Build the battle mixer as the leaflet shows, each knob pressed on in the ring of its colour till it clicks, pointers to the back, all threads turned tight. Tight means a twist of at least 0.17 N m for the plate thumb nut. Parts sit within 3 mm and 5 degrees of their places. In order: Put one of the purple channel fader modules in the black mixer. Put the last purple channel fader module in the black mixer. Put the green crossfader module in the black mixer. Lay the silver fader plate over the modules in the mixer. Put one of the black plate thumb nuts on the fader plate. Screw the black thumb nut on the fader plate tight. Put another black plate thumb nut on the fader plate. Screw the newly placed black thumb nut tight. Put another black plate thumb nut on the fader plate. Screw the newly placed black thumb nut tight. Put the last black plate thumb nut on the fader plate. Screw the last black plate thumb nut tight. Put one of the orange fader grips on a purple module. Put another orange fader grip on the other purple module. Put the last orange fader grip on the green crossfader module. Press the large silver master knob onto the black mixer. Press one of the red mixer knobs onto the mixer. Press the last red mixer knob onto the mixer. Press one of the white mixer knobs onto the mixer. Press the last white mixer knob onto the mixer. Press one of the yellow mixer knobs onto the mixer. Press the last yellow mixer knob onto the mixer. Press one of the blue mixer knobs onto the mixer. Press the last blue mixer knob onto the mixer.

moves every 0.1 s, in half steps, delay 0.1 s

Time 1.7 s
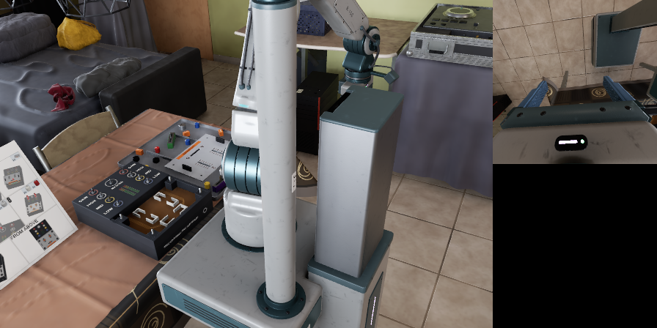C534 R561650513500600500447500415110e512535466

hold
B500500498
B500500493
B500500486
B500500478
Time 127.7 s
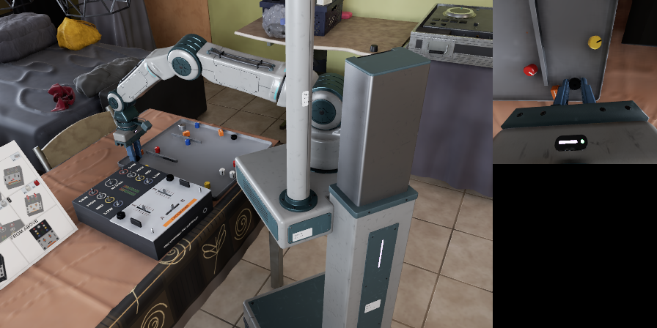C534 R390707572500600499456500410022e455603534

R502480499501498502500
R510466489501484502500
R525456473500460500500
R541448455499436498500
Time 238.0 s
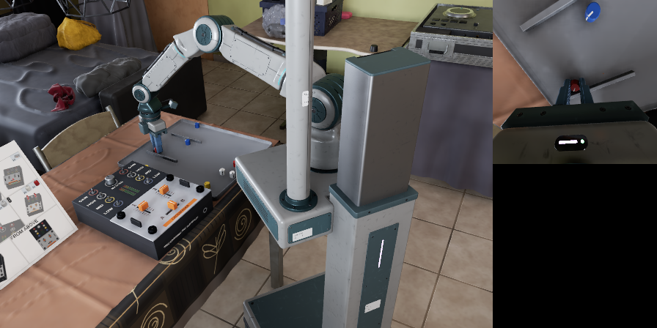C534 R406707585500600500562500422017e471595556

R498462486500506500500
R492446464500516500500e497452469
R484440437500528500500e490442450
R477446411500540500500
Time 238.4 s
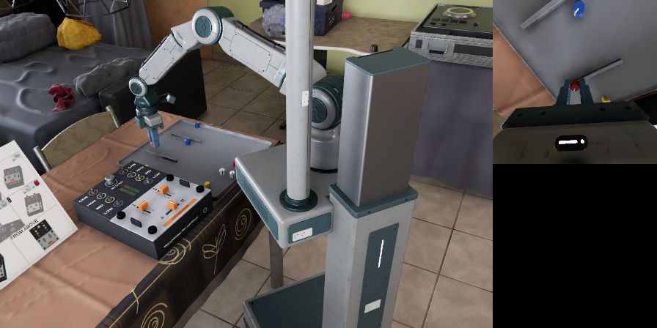C534 R405696578500600500552500415017e470585550

R474454395500548500500
R471460388499550498500
R471464388499550498500
R470470386498550501500
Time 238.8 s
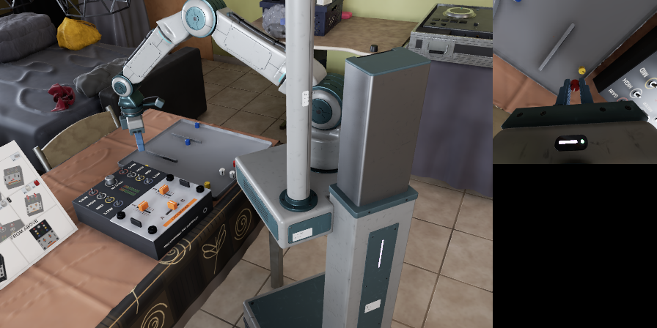C534 R399688557500600500522500403017e467577538

R473476392498548501500
R476482403500544500500
R481490425500534500500
R489498452500520500500
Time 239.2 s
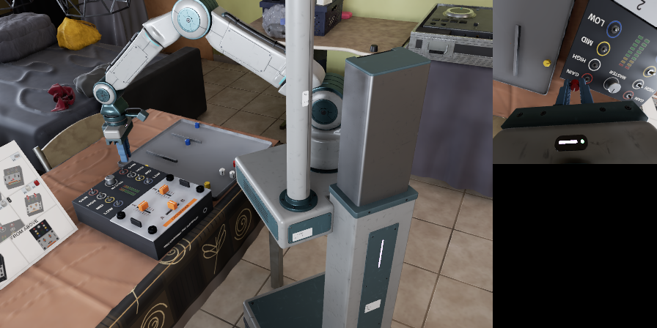C534 R393684535500600500488500401017e463573522

R496502476498510501500
hold
hold
R500498500500500500500
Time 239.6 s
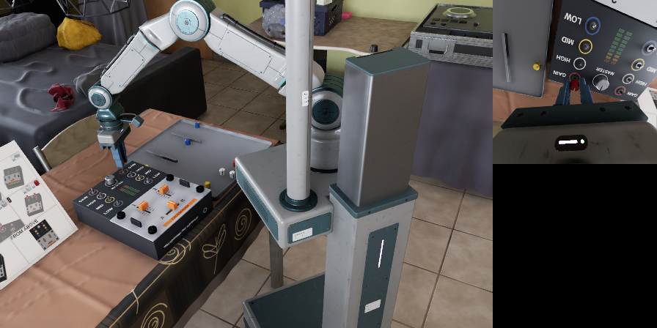C534 R392684530500600499481499402017e462572517

hold
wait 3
R501508502
R502518499500498500500
R502520499
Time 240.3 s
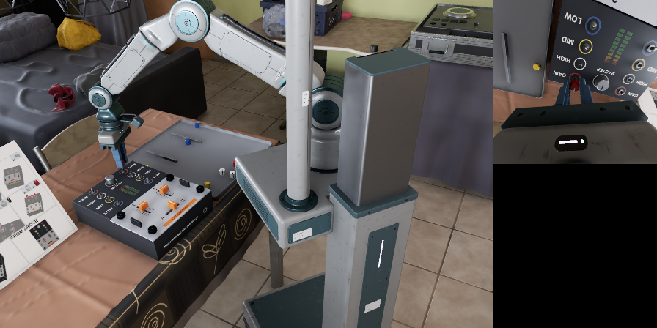C534 R392685530500600499482499402017e462573518

R502518499
R500516500
R500516500
hold
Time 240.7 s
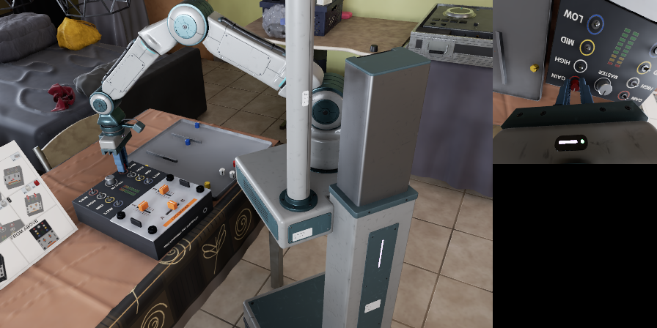C534 R392689530500600499482499402017e461575518

hold
R500506500
R500512500
R502518499
R502522499
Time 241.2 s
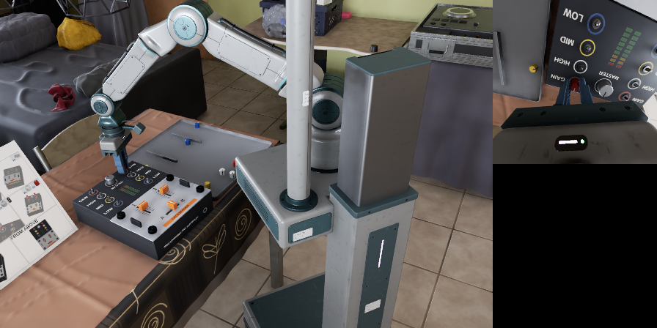C534 R392689530500600499482499402017e460576518

hold
R502520499
R502514499
R502506499
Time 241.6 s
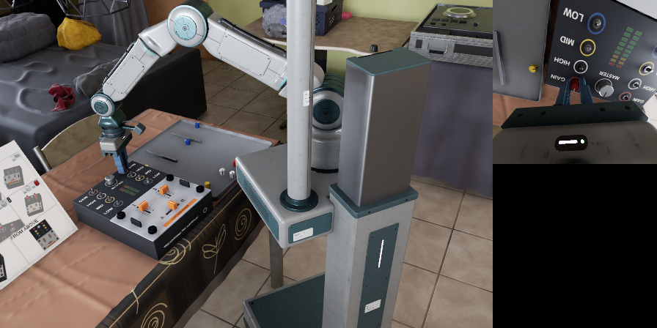C534 R392690530499600500482499402017e460576518

R502500499
R502496499
hold
R502494499
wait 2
R502494499500500500513
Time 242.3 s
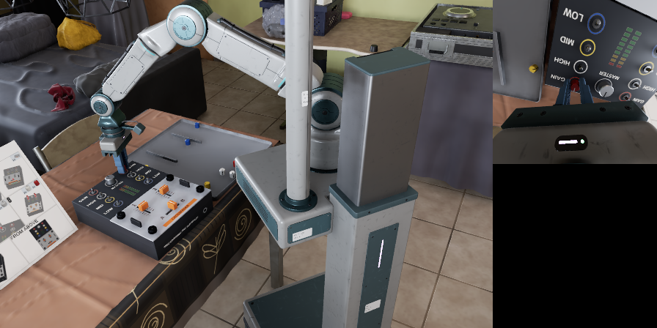C534 R392690530500600499482499402017e461575518

hold
hold
hold
R500494500
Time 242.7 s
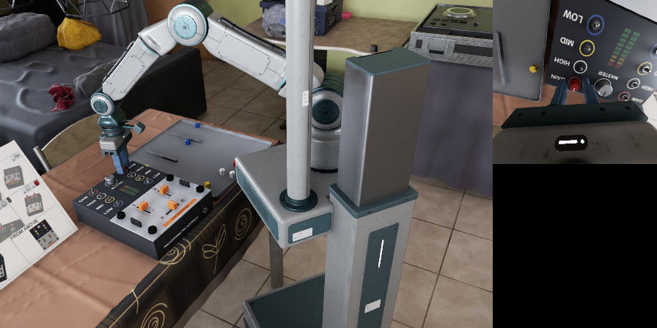C534 R393689530500600499482499402030e461575518

R500482500
R508470503500502500500
R521460508500508500500
R544470515500518500500
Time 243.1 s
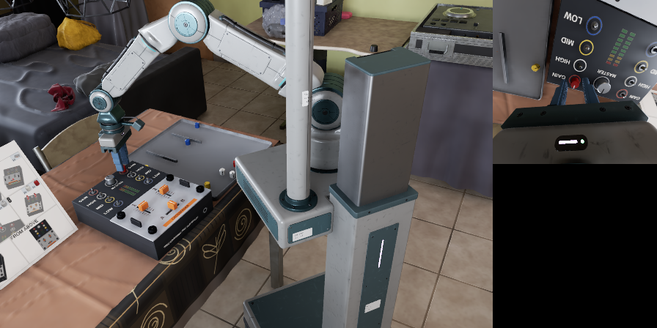C534 R393685530500600499481499402030e462573518

R569496521500530500500
R589518528500538500500
R601524533500544500500
R608524534499546498500
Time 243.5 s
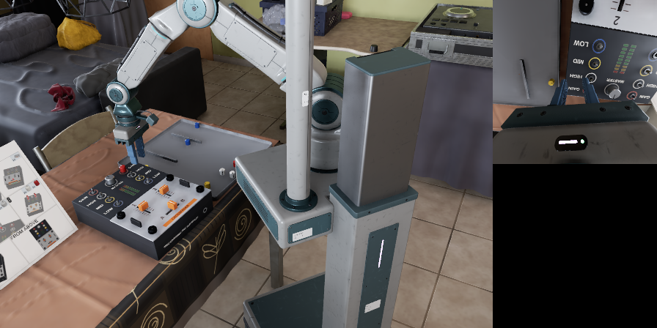C534 R407684534500600500461500408030e469564518

R611524535499546498500
R608526534500548500500
R608526534500548500500
R608526534500546500500
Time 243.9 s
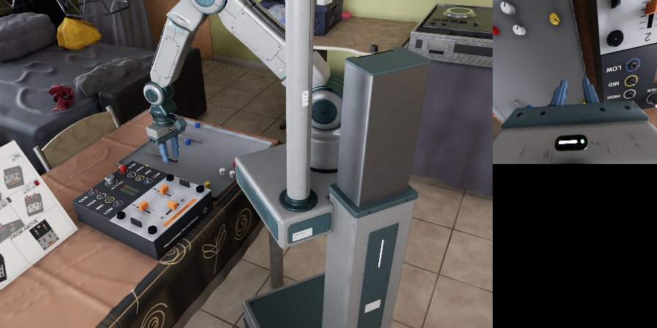C534 R434690543500600500428499430030e477556523

R608526534499546498500
R608524534499546498500
R610526534500546500500
R603524532500542500500
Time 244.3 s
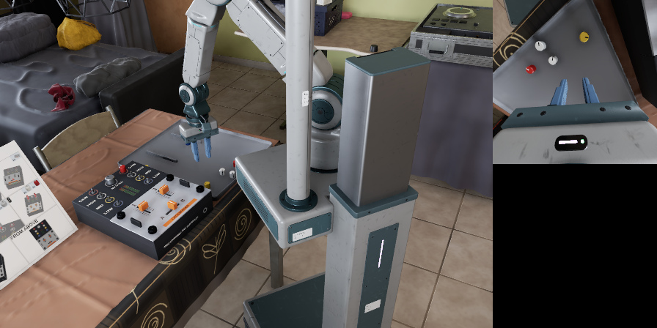C534 R454695549500600499410500456030e482554528

R589520528500536500500
R566516520499528498500
R543512513499520498500
R523506507500510500500
